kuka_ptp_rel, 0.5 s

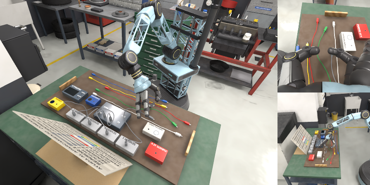R joints -1 35 36 82 28 62 -6, 660 490 95, -25 67 -70, 92 39 4, 23, tips 0 -24 158, 30 124 157, 0 22 160, -30 125 157. Torso joints 241. Base. Camera 1082 889 704, -44 -58 -68, -83 56 5

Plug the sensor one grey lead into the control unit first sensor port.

PTP_REL {A1 -0.79, A2 4.25, A3 -0.60, A4 -2.46, A5 -1.01, A6 -3.48, A7 -3.12}
GRIP(23.1)
